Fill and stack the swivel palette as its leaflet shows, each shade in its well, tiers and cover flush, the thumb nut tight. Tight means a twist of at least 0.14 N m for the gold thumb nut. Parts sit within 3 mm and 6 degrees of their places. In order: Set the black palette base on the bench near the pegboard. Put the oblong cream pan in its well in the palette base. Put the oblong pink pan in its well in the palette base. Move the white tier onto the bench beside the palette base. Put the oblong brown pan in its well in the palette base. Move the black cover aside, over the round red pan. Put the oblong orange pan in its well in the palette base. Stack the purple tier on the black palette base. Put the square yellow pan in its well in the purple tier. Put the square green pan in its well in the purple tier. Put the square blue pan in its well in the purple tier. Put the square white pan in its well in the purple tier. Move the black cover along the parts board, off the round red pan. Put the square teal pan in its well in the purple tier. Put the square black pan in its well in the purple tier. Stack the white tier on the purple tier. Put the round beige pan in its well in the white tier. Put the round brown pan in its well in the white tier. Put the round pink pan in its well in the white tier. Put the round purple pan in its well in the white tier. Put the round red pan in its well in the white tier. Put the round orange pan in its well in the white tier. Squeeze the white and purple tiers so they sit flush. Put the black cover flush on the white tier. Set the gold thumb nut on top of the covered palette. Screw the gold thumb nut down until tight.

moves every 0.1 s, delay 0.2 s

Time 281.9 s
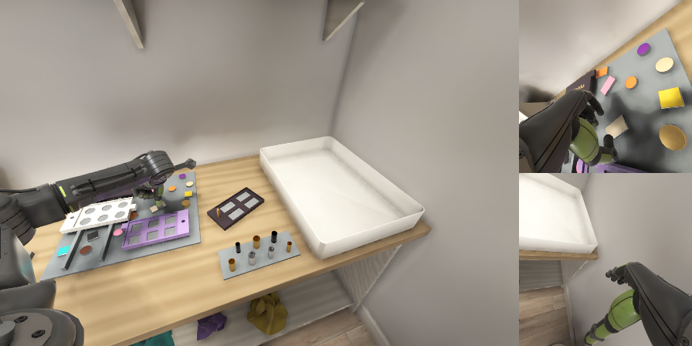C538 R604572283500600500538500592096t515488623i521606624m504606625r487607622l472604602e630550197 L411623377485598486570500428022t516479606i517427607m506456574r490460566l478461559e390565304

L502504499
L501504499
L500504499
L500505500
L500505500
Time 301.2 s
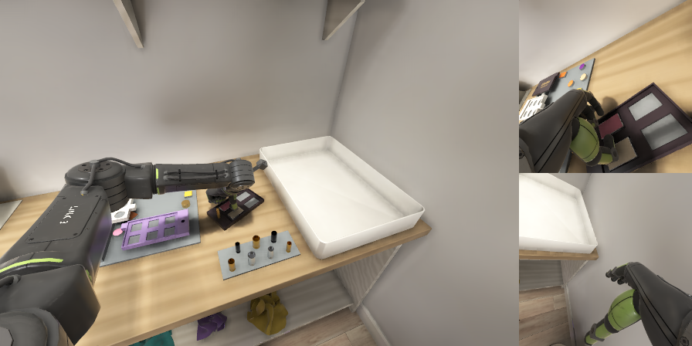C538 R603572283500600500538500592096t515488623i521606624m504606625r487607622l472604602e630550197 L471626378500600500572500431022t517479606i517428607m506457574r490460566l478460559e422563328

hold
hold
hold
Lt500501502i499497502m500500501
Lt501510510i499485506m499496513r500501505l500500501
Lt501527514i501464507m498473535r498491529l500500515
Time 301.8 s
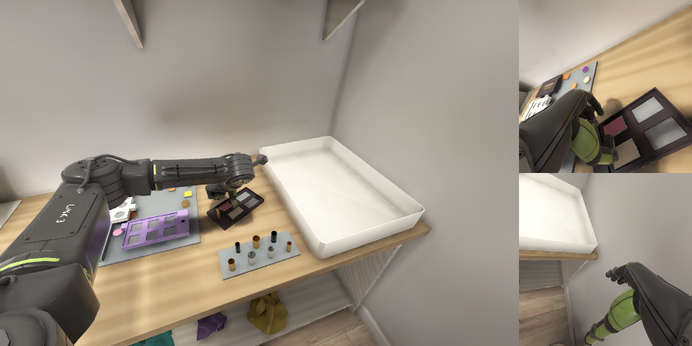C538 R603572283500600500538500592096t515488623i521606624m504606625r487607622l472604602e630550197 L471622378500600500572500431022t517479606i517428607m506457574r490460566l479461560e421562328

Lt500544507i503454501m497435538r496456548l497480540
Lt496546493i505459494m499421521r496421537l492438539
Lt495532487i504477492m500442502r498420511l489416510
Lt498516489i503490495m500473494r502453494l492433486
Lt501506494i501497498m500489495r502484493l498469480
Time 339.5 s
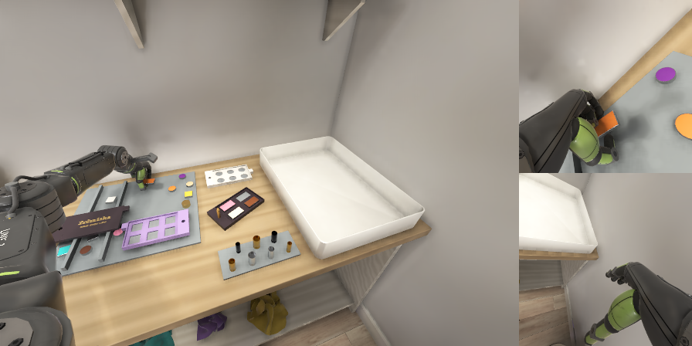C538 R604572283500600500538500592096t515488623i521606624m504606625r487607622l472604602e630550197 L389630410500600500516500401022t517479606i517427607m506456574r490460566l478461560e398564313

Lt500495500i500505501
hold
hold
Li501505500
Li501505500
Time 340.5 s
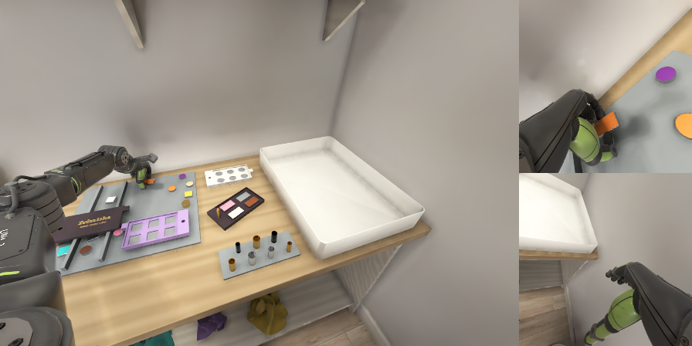C538 R604572283500600500538500592096t515488623i521606624m504606625r487607622l472604602e630550197 L389630410500600500516500401014t517475607i518435608m506456574r490460566l478461560e398564313

L510481497i501505499m500500497r500500497l501499497
L528481493500499500500m500500497r500500497
L547486490500496500500i501506498m500500497r500500497
L560492488500490500500m500500497r500500497l500500498
L566496486500485500500
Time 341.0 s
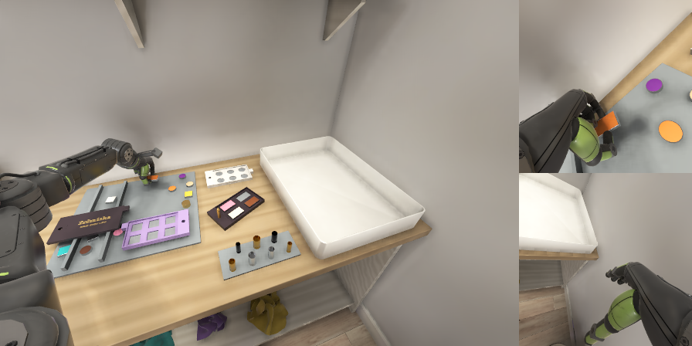C538 R604572283500600500538500592096t515488623i521606624m504606625r487607622l472604602e631550197 L397624408500600500517500402013t517473606i518434608m506456569r490460561l479460555e395561310

L568499486500483499500m500500497r500499497l500500498e514500514
L567499486500483499500e520501518
L568498486500483500500m500500497l500499498e528504523
L568499486500482500500e536508526
L568499486499482500500m500499498r499499499e543506528
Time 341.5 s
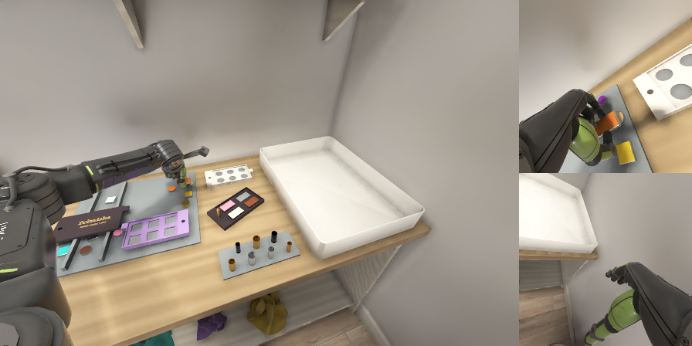C538 R604572283500600500538500592096t515488623i521606624m504606625r487607622l472604602e630550197 L432623401500600500543500410013t517473607i517434608m506456565r491459557l479460552e399561314

L568499486499483500500
L567498486500484500500
L565500486500486500500r500498499l500499500
L557503487499492500500
L544507490499497500500
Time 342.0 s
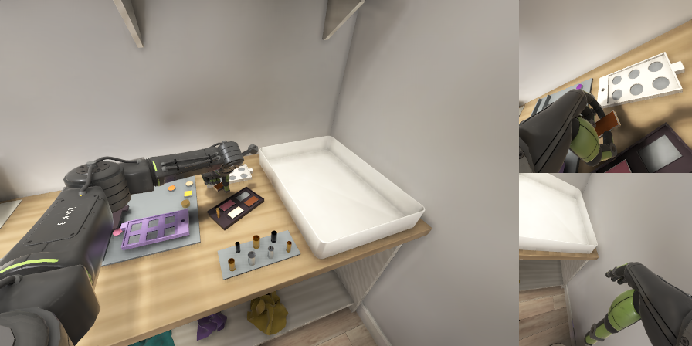C538 R604572283500600500538500592096t515488623i521606624m504606625r487607622l472604602e630550197 L468622394500600500569500428013t517473607i517434608m506455563r490458556l479459551e422564328

L524512494e522505503
L509513497
L501508499
hold
hold
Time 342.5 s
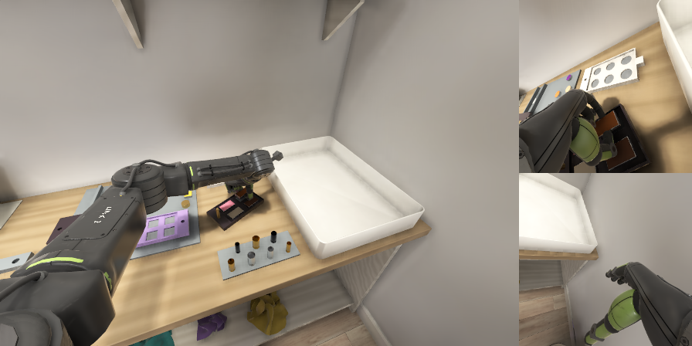C538 R603572283500600500538500592096t515488623i521606624m504606625r487607622l472604602e630550197 L484627391500600499573500431013t517473607i517434608m506455563r490457556l478458551e438568332

hold
hold
hold
L498499499
L497499499
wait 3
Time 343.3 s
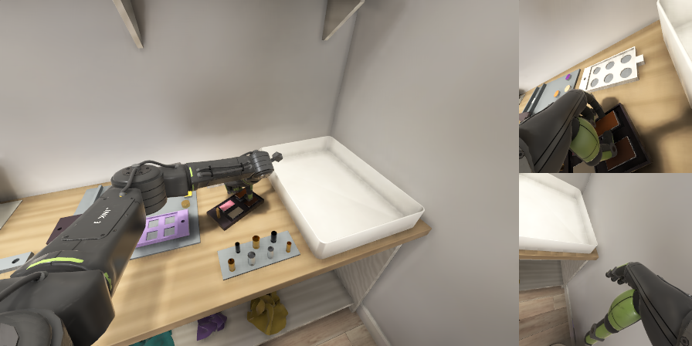C538 R603572283500600500538500592096t515488623i521606624m504606625r487607622l472604602e630550197 L483628391500600499573500431013t517473607i517434608m506455563r490457556l478458551e438568332

L500499500501499500500
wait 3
Lt500498499i500503499
Lt500500499i500501500
Lt500502500i500498500
Lt499505500i499496500
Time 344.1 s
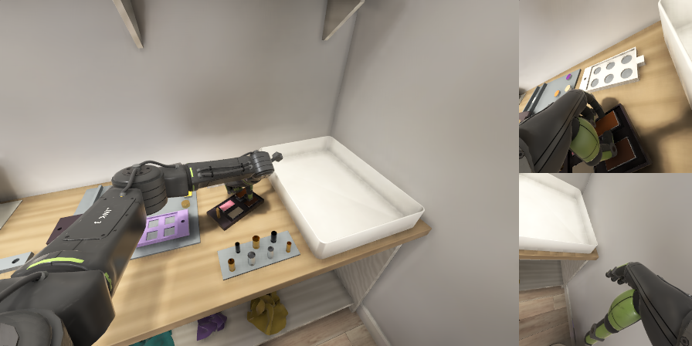C538 R603572283500600500538500592096t515488623i521606624m504606625r487607622l472604602e630550197 L483628391500600500573500432013t517473607i517434608m506455563r490457556l478458551e438569332

Lt499507501i499493499m500501503r500501502l500501501
Lt499505500m500501507r500503503l500500503
Lt500502500m500502507r500501505l500501503
Li500499500m500501507r500501503l501502506
Lm500500505r500499505
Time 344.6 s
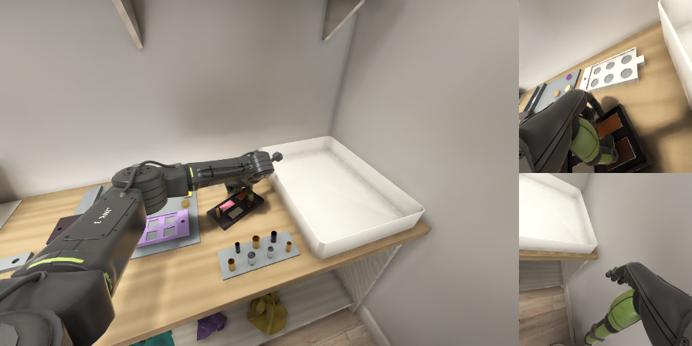C538 R603572283500600500538500592096t515488623i521606624m504606625r487607622l472604602e630550197 L483628391500600500573500432023t516480607i517428608m506456566r490458557l478459552e438569332

Lt500499500r500501505
Lm500499502r500501505l500500502
Ll500500502
hold
L500496500
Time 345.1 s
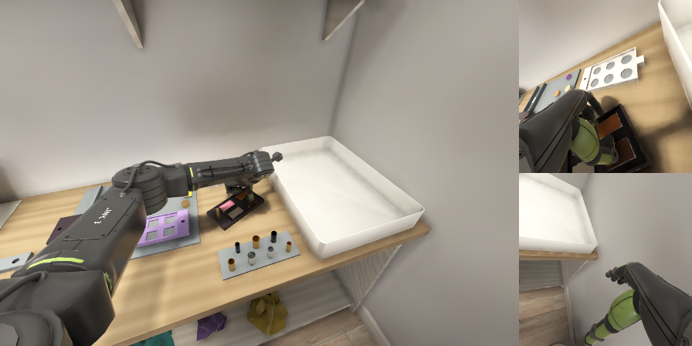C538 R603572283500600500538500592096t515488623i521606624m504606625r487607622l472604602e630550197 L483628391500600500573500432023t516479607i517427608m506457573r490460565l479461558e438569332

L499490500
L499486499
L499486499
L499489499
hold
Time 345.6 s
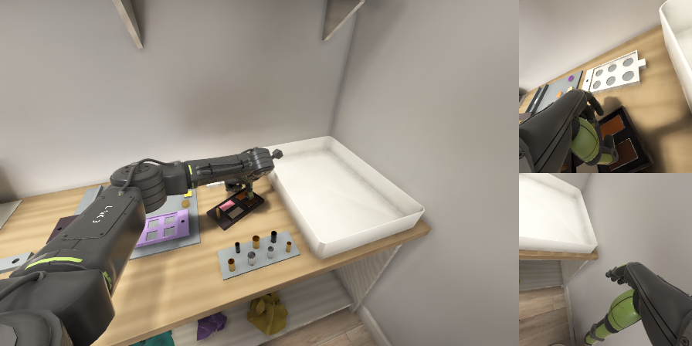C538 R603572283500600500538500592096t515488623i521606624m504606625r487607622l472604602e630550197 L483625391500600500573500432023t516479607i517427608m506456574r490460566l479461560e438567332

L499498500
hold
hold
Lt500501501i500498501m500500501
Lt501510510i500488505m499496513r500501505l500500501
Lt501527514i501464507m498473535r498491529l501501514
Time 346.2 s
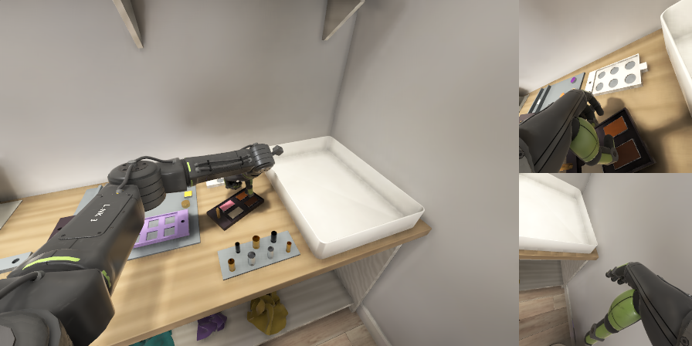C538 R603572283500600500538500592096t515488623i521606624m504606625r487607622l472604602e630550197 L483623391500600500573500432023t516479607i517427608m506456574r490460566l479461560e438566332

Lt500544507i503453501m497435538r495457547l497480540
Lt496546492i505458494m499421521r496418535l492438539
Lt495532487i504477492m500442502r498419511l489416510
Lt498516489i502491495m500473494r502449492l492433486
Lt501507494m500489495r502481491l499472483
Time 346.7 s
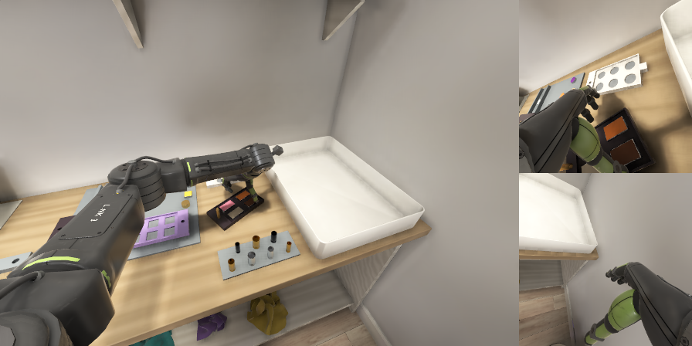C538 R603572283500600500538500592096t515488623i521606624m504606625r487607622l472604602e630550197 L484623391500600500573500432096t515526615i520376610m504388615r485404616l473425606e438566332

Lt502502497i500499499r501494496l501492491
L499494499t501493507i500511510m500510509r500511509l504511510
L499486499t500488509m500512510r500511509l502512510
L494477496t500488509i500512510m500513510r500512509l501511509
L485469490500502500500t500490506i500508506r500507505
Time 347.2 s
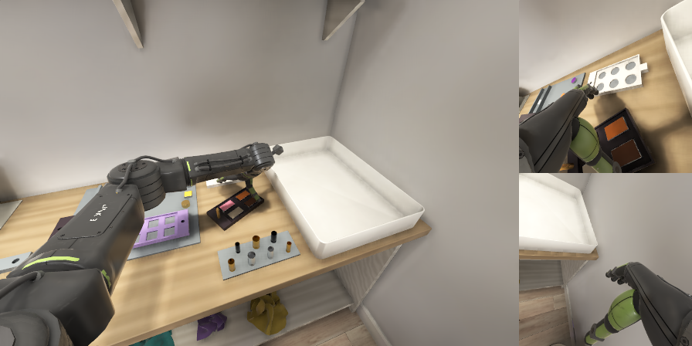C538 R603572283500600500538500592096t515488623i521606624m504606625r487607622l472604602e630550197 L483621391500600500573500432096t515533610i521375612m504375614r487376610l472384594e438566332

L471472482500506500500i500508504m500506503e461485492
L456484472500511500500t500496502i500507503m500505503r500505503e442489482
L447494467500514500500t500497502r500504502e433493472
L444499465499516499500t500497502m500501501e432493463
L444500465499516500500t500501499i500503502m500503501
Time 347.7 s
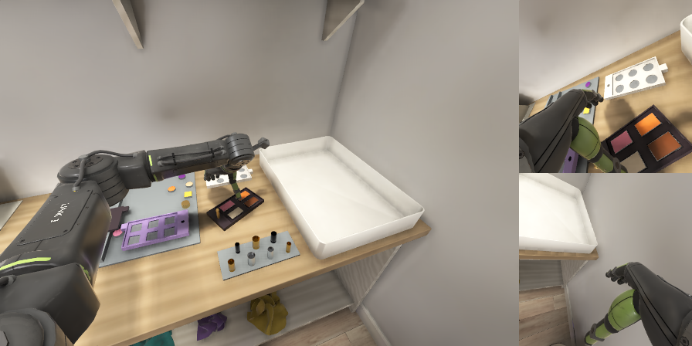C538 R603572283500600500538500592096t515488623i521606624m504606625r487607622l472604602e630550197 L469610382500600501565501424096t515520619i521389621m504388622r488387618l473395601e421560328

L445500464499516500500t500502499i500500501m500501500
L445499464499516500500t500498500
L445499464499516500500
L450503468499512499500
L458511473500507499500t500499501
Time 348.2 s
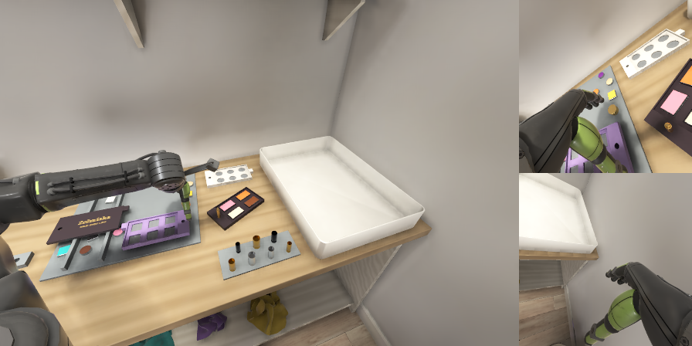C538 R604572283500600500538500592096t515488623i521606624m504606625r487607622l472604602e630550197 L440610363500600501539501408096t515519620i521390622m504390623r488389619l473395601e388555303

L472516482
L488518492
L498514499
L500507501
hold
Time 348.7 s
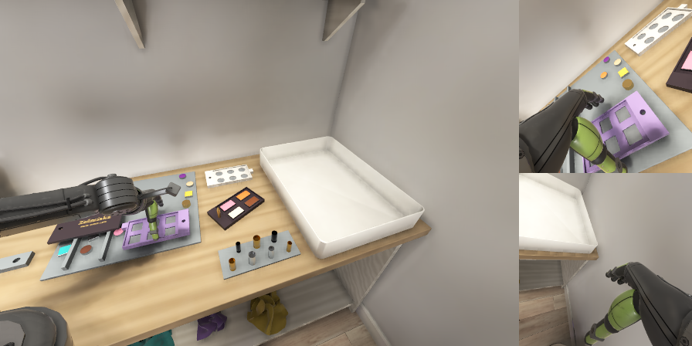C538 R604572283500600500538500592096t515488623i521606624m504606625r487607622l472604602e631550198 L425617353501600501530501405096t515517621i521390622m504390623r488389619l473395601e376550280

hold
hold
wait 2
L502499501
hold
hold
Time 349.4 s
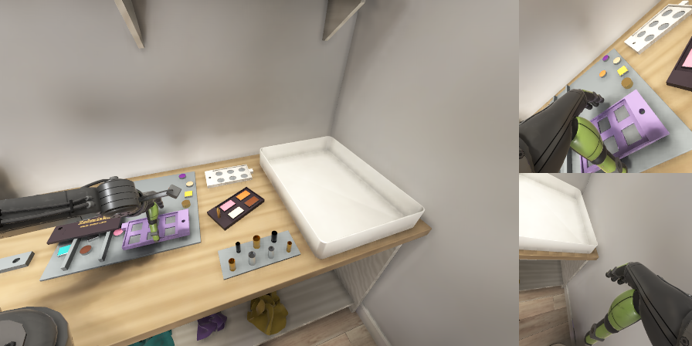C538 R604572283500600500538500592096t515488623i521606624m504606625r487607622l472604602e630550198 L425618354500600501531501405096t515517621i521390622m504390623r488389619l473395601e376550280

hold
L500503499499500501500
L499508499
L500511499
L500511499500501500500
L500509499
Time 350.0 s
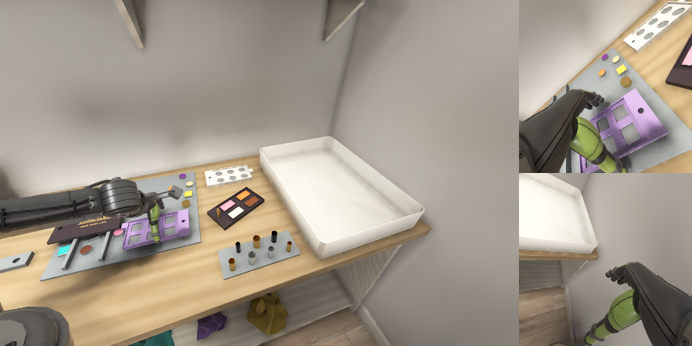C538 R604572283500600500538500592096t515488623i521606624m504606625r487607622l472604602e630550198 L425619354500600500531500405096t515517621i521390622m504390623r488389619l473395601e376550282

L500506500
hold
hold
L500500500
hold
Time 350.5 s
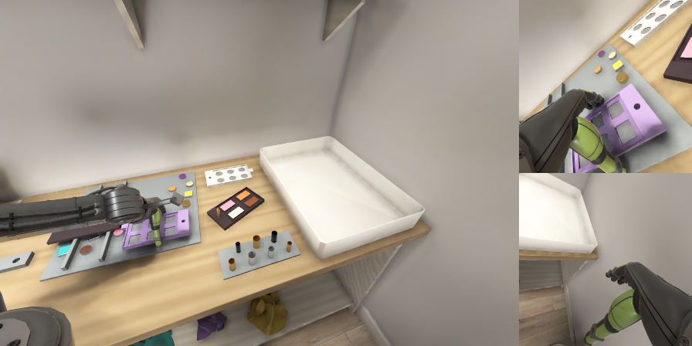C538 R604572283500600500538500592096t515488623i521606624m504606625r487607622l472604602e630550198 L425624353500600500530500405096t515517621i521390622m504390623r488389619l473395601e377551283

Lt500495502i500508503m500505502r500505503l499506503
Lt500488503i500514503m500511502r500511503l500510506
Lt500488503m500511502r500511502l500510505
Li500506501m500510501r500512500
Lt500507498i500499500m500506500r500505500
Lt500501500i500506501m500502500r500501500
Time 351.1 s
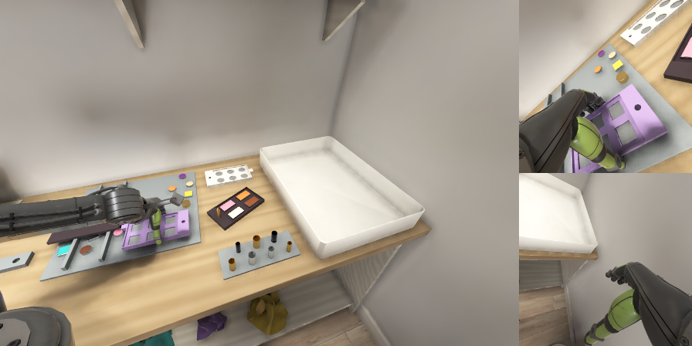C538 R604572283500600500538500592096t515488623i521606624m504606625r487607622l472604602e630550198 L425624353500600500530500405094t515509623i521401625m504400625r488399622l473405607e377551283

Lt500483503i500513502m500504501r500503501
Lt500468504i500520502m500508501r500505501
L500497500t501465502i500520501m500510500
L500489500t501464503i500526499m500516499l500502501
L501479500t501461503l500505502
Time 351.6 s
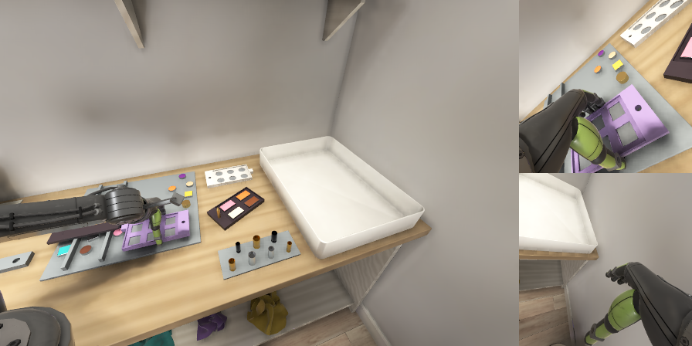C538 R604572283500600500538500592096t515488623i521606624m504606625r487607622l472604602e630550198 L425624353500600500530500405091t515510623i521404626m504403626r487403622l473406607e377551283

L503468501500505500500
L506461502500511500500t500458503m500513499
L509466504500517500500
L513478505500523500500e497502494
L515487507500525500500
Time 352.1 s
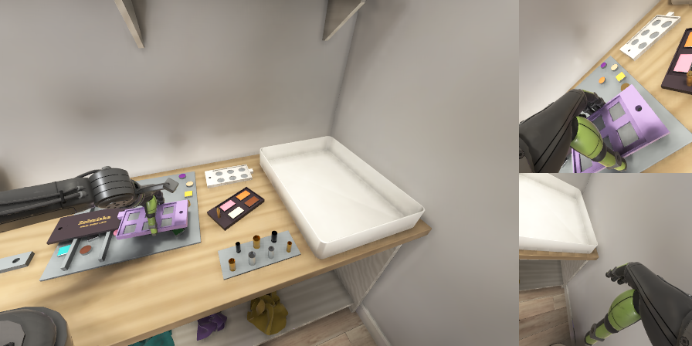C538 R604572283500600500538500592096t515488623i521606624m504606625r487607622l472604602e630550198 L426610354499600500520500402091t516511623i521405625m504405625r487404622l473411609e376549279

L517490508500526499500
L518494507500526499500
L518496507500525500500
L519498508500525500500
L519498508500526500500t500459503
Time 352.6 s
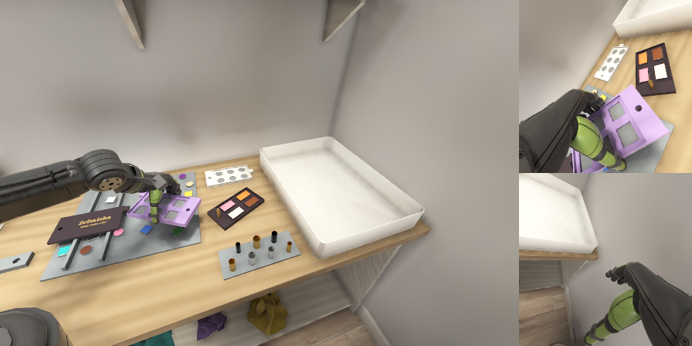C538 R604572283500600500538500592096t515488623i521606624m504606625r487607622l472604602e630550197 L435605357500600500473500404091t516511623i521405625m504405625r487404622l473411609e376550279

L519499508500526500500
L518499508500525499500
L519499508500525499500
L519499507500526500500
L519499507500526500500
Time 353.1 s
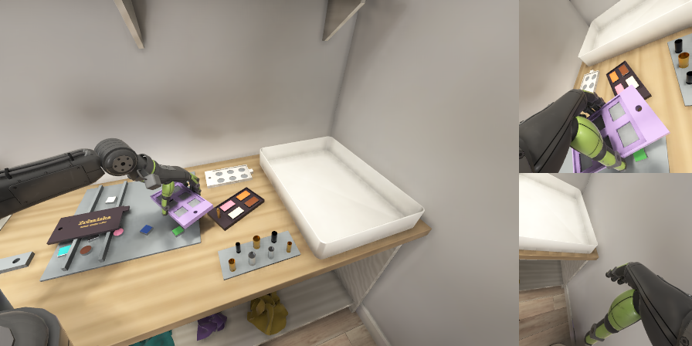C538 R604572283500600500538500592096t515488623i521606624m504606625r487607622l472604602e630550197 L445605362500600499433500426091t515511623i521405625m504405625r487404622l473411609e379551287

L519499507500525500500
L519499507501525500500
L518498507501526500500
L518498508500526500500
L519499508500525500500
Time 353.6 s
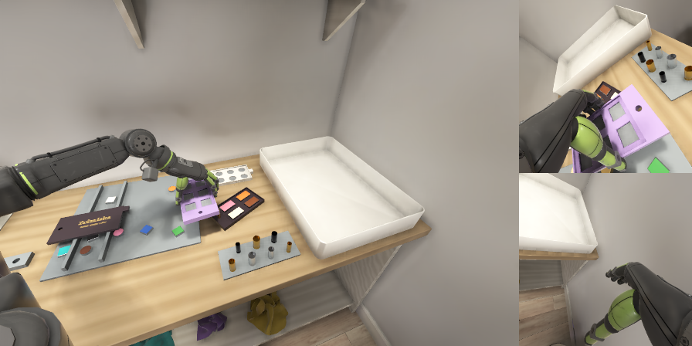C538 R604572283500600500538500592096t515488623i521606624m504606625r487607622l472604602e630550197 L455605366500600500406500465091t515511623i521405625m504405625r487404622l473411609e386554300

L519499507500525500500e525503527
L518499507500525500500e527502526
L519498507500525500500e530503526
L519499507500526500500e533504525
L519498507500526500500e536504524
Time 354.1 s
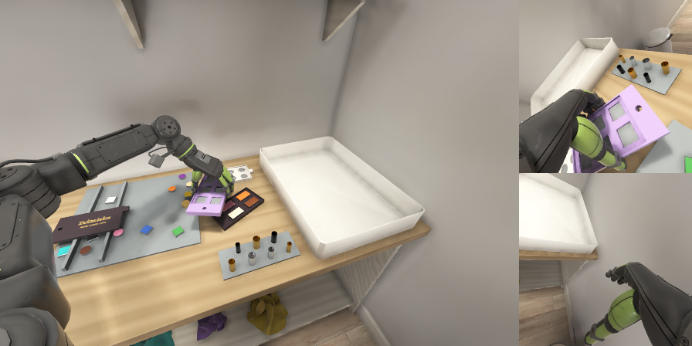C538 R604572283500600500538500592096t515488623i521606624m504606625r487607622l472604602e630550197 L464605370500600500401500512091t515511623i521405625m504405625r487404622l473411609e398557314

L518498507500525500500e538501523
L519499507500525500500t500460503i499524499m501513499e542498523
L521499508500524500500
L528504511501519500500
L531510512501513500500
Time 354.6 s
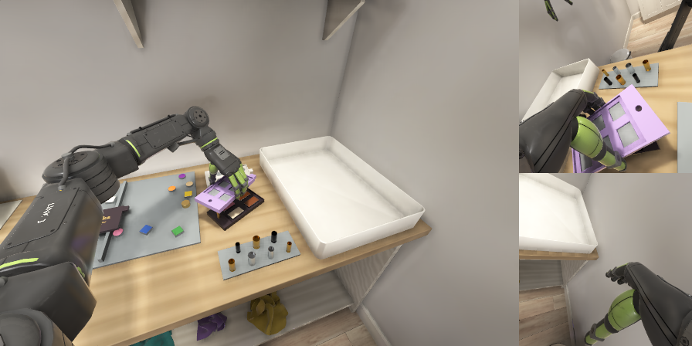C538 R604572283500600500538500592096t515488623i521606624m504606625r487607622l472604602e630550197 L475605374500600499417501556091t515511623i521405625m504405625r487404622l473411609e418558327

L522515508
L508517503
L500511500
L498502499500500500500
L499498499
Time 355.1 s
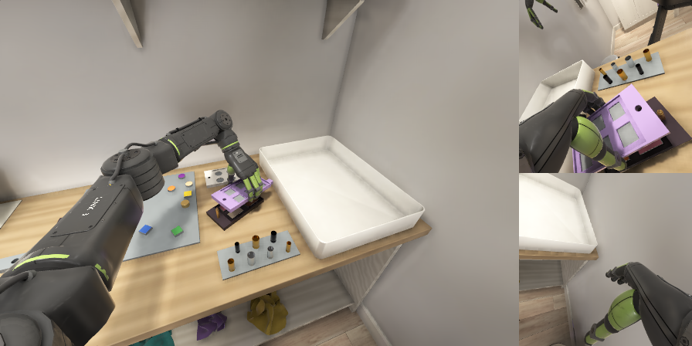C538 R603572283500600500538500592096t515488623i521606624m504606625r487607622l472604602e630550197 L485611379500600499427500569091t515511623i521405625m504405625r487404622l473411609e437560333

hold
hold
hold
L498498498
hold
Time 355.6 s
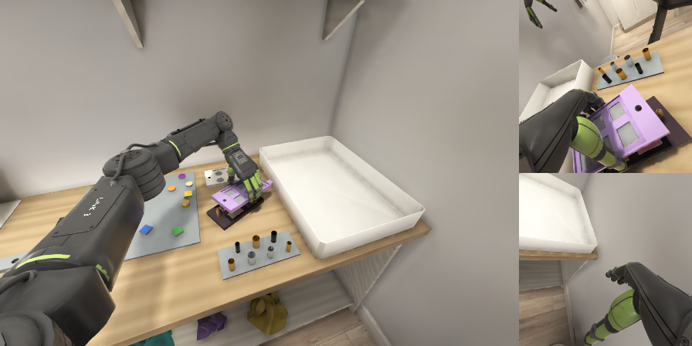C538 R603572283500600500538500592096t515488623i521606624m504606625r487607622l472604602e630550197 L485612379500600499427500569091t515511623i521405625m504405625r487404622l473411609e438560333

hold
hold
L494500496502501500500t501461504i499525500r501503500
L488501493503501500500
L485504493504501499500
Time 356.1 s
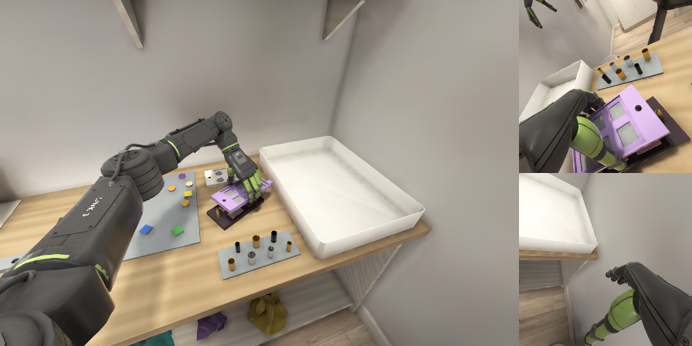C538 R603572283500600500538500592096t515488623i521606624m504606625r487607622l472604602e630550197 L485612378500600500428500569091t515511623i521405625m504405625r487404622l473411609e437560333

L487507494503501499500
L493508496502500499500
L498506498
L500503499500500500500
hold
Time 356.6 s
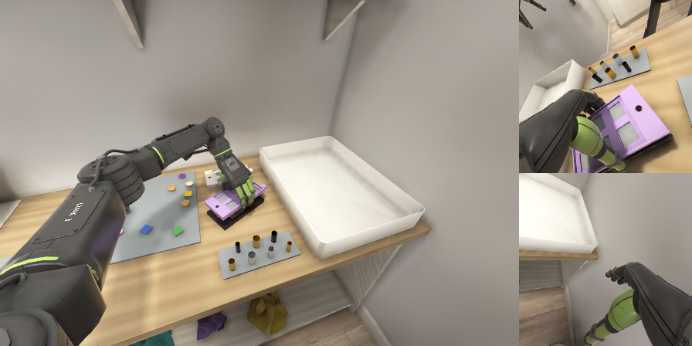C538 R604572283500600500538500592096t515488623i521606624m504606625r487607622l472604602e630550197 L479615376501600505428497570091t516511623i521406625m504405625r488404622l473411609e428562330

hold
L499499499
hold
hold
hold
hold
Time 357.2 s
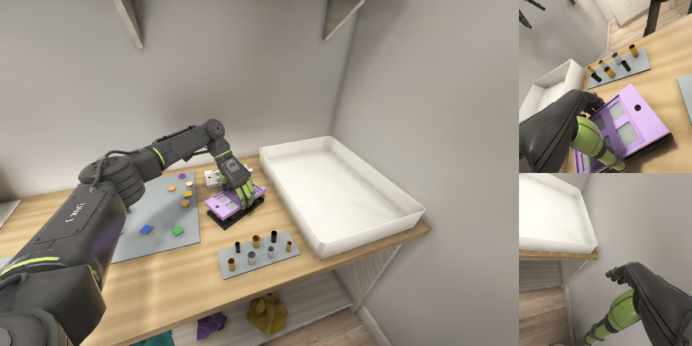C538 R603572283500600500538500592096t515488623i521606624m504606625r487607622l472604602e630550197 L479616376500600505428497570091t516511623i521406625m504405625r488404622l473411609e428563330

L500498500
hold
hold
hold
L499502499501499500500t500462504r499503500
L499505498502499500500
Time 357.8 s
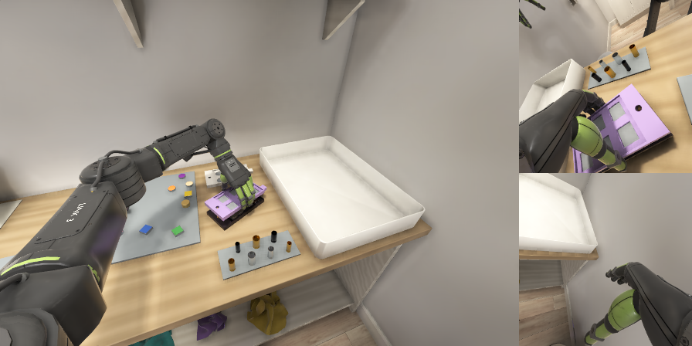C538 R603572283500600500538500592096t515488623i521606624m504606625r487607622l472604602e630550197 L479616376500600505428497570091t516511623i521406625m504405625r488405622l473411609e428563330

L499508498
L500509499501500499500
L500510499i500525500r500504500
L500510499501500500500
L500507499
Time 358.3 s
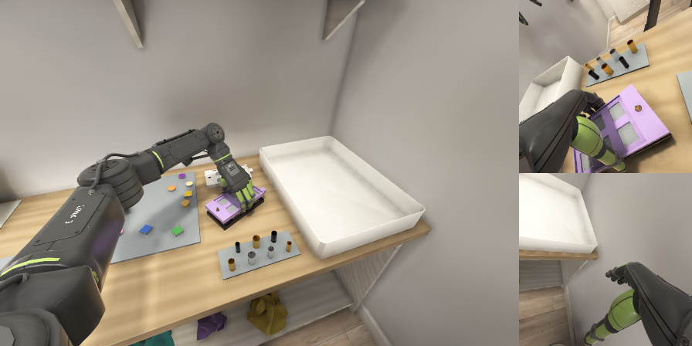C538 R603572283500600500538500592096t515488623i521606624m504606625r487607622l472604602e630550197 L479620376501600507428496569091t516512623i521406625m504405625r487405622l473411609e427564330

L499505499
hold
hold
hold
L500499499t500481504i500513501m500506500r500502500
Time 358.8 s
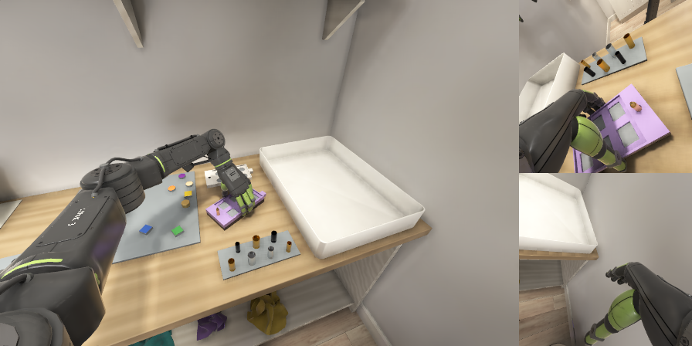C538 R603572283500600500538500592096t515488623i521606624m504606625r487607622l472604602e630550197 L479624376501600507428495569091t516512623i521406625m504405625r488405621l473411609e427566329

L500499499500501500500t500501500i500501500m500501500r500501500
Lt500502499i500498500m500498500r500498500l500498499
L499498499500500500500t500503498i500496500m500495500r500495500l500496499
L499495499t499508495i500488499m500484498r500484498l499486494
L499491499t499509494i500485496l500484493e498493500
L500487499t499504498i500490497m500490498
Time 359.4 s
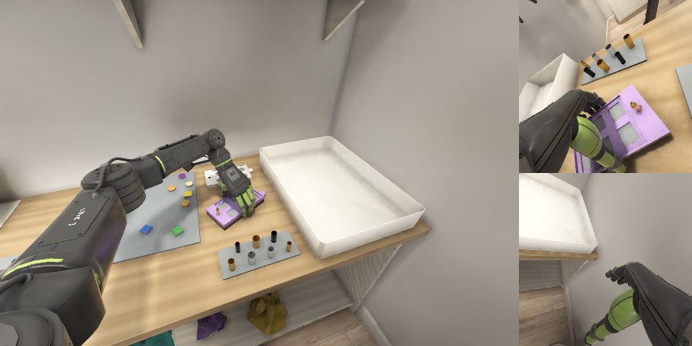C538 R603572283500600500538500592096t515488623i521606624m504606625r487607622l472604602e630550197 L479624376501600507428496569096t516515622i521402625m504402625r488402621l473410609e427566329

L500485499t500497502i500497498
L500490499t498494503i500496498l500496498
L499496499t500496502i500496498l499496498
Lt501499501l499496498
Lt501500500l499497498
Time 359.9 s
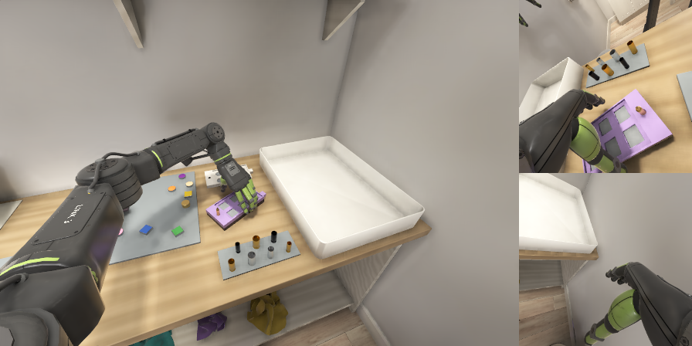C538 R603572283500600500538500592096t515488623i521606624m504606625r487607622l472604602e630550197 L479619376501600507428496570096t514517620i521393624m504389623r488389619l473395602e426563330

Ll499497498
Li499496498m500507501r500501500l500498499
Lt499498501i497498499m500533496r500520502l500506503
Lt500497502i496500500m501557478r501557487l503537508
Lt500496502i496501500m502555459r502566462l507565488
Li497501500m501534457r502547446l506560462
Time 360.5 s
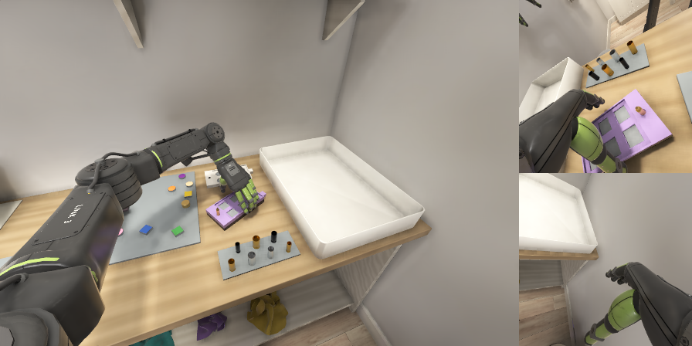C538 R603572283500600500538500592096t515488623i521606624m504606625r487607622l472604602e630550197 L479619376501600507428496569096t515516621i520393624m504400624r488393620l472393600e426563330

Ll506532455
Ll502506470
Lm500501496
Lr500500499l500500496
L499498500t500492502i500508502r500500499l500500498
